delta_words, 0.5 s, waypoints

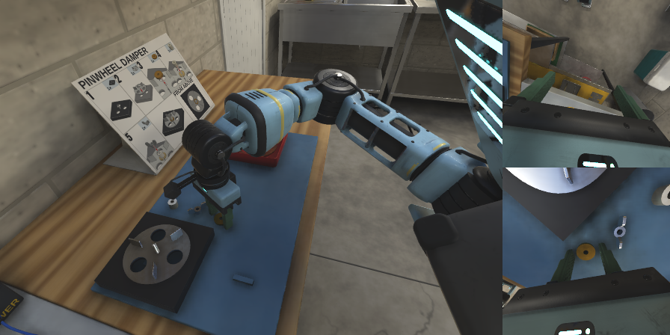R -90 486 378, 0 100 -1, -68 0 74, 46. L -20 344 -127, 0 100 0, -10 0 -99, 110. Base. Camera 510, -3 67 75, 100 4 0

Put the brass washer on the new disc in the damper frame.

R up 5 close 46 B500500500
